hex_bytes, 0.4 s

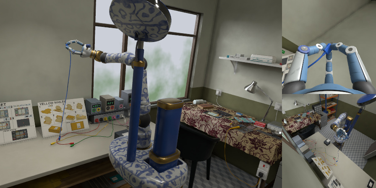R -468 96 1401, -92 -26 -30, -15 -47 87, 15, tips 0 -17 145, 11 6 144, -14 8 144. Base. Camera 818, 2 26 97, 100 -9 0

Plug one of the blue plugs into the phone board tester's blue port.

84387474F7887BD7DDFFD8008008007FF817805800800800800800800
